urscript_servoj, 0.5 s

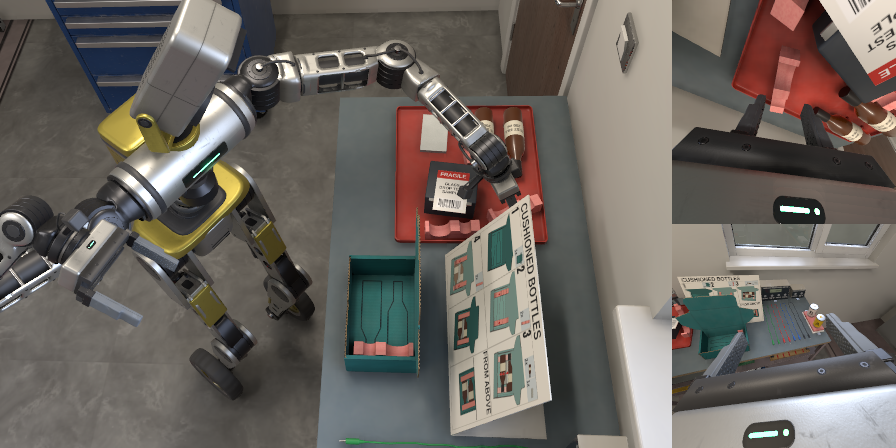R joints 28 100 37 129 -73 74 14, 333 -273 535, 88 26 -40, 40 -85 34, 110. L joints 79 56 -86 71 -114 78 -105, 549 467 103, 18 29 -94, -84 54 0, 50. Torso joints 444. Base. Camera 883 -395 1438, -38 36 -85, 76 64 -7
servoj([0.4853, 1.7458, 0.6431, 2.2431, -1.2818, 1.2895, 0.2402]) # right
rq_move(0) # right
servoj([1.3763, 0.9817, -1.4933, 1.2364, -1.9900, 1.3584, -1.8263]) # left
rq_move(139) # left
set_torso([0.444])
set_base([0.000, 0.000, 0.0000])

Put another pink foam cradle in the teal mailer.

servoj([1.3617, 0.9544, -1.4997, 1.1803, -2.0076, 1.3248, -1.8336]) # left
set_base([0.000, 0.000, 0.0004])
